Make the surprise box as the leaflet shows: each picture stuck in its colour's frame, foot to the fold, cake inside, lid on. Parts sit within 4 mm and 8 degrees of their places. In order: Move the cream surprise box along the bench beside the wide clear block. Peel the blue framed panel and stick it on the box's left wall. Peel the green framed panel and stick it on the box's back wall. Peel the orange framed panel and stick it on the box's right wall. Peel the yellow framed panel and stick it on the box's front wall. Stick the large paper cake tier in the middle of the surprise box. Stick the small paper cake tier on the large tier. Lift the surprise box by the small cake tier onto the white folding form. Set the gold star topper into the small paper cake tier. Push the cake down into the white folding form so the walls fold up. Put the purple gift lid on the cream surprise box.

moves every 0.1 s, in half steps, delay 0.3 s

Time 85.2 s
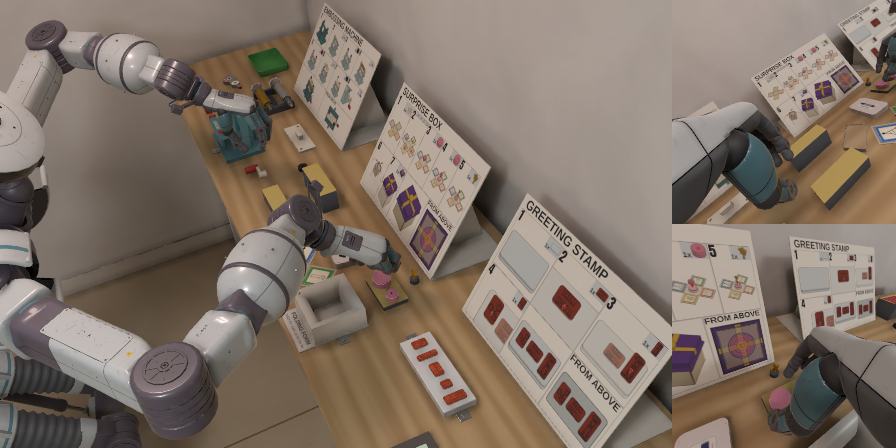C541 R487778530517591539592500460035t521520653i522596654m508554593e408726413 L413753629525597492404524487029t520472653i533424655m510422656e278704693

L496484549507422495500e576460478
L498484545510428497500
L499486538508438497500
L500492528508454499500
L500496518506470501500
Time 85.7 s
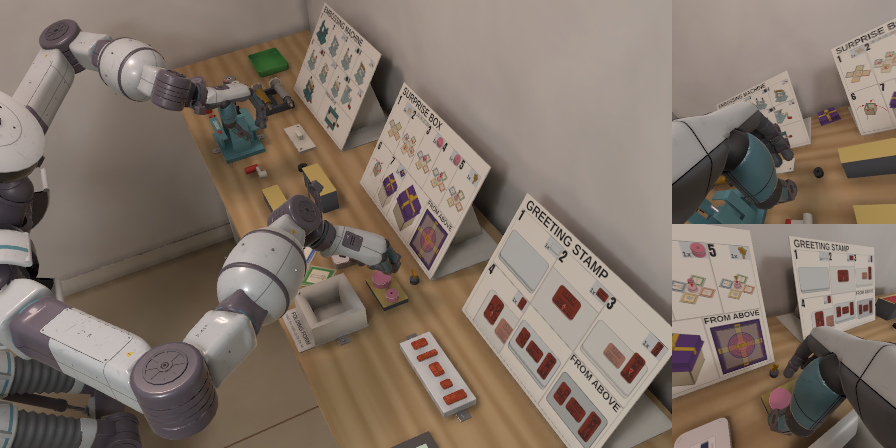C541 R487778530517591539591500460035t521520653i522596654m508554593e408726413 L413750643529595512435529430029t520472653i533424655m510422656e288704692

L499498508
L500498502502494502500
hold
L500500500
hold
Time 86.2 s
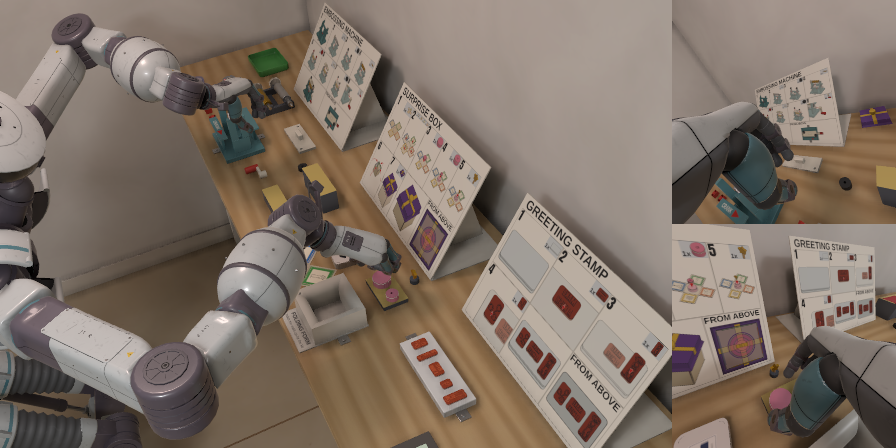C541 R487778530517591539591500460035t521520653i522596654m508554593e408726413 L412748649525594523458532415029t520472653i533424655m510422656e300699688

R502502500
R506512499
R510526497
R510542497
R508550499
R504540499
